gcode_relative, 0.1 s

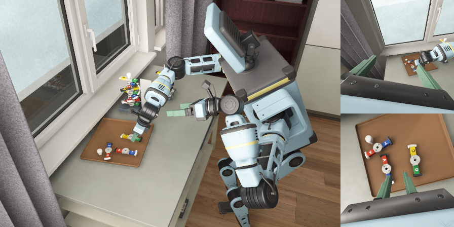R 645 -50 90, 40 -15 -90, -36 -93 0, 32. L 467 248 474, 84 -42 -33, -52 -78 -34, 110. Base. Camera 595 1131 1140, -9 -79 -61, -99 11 0

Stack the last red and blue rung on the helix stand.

T1 G91 G1 X6.4 Y10.4 Z-9.4 A-0.5 B-1.0 C0.4 S31.8
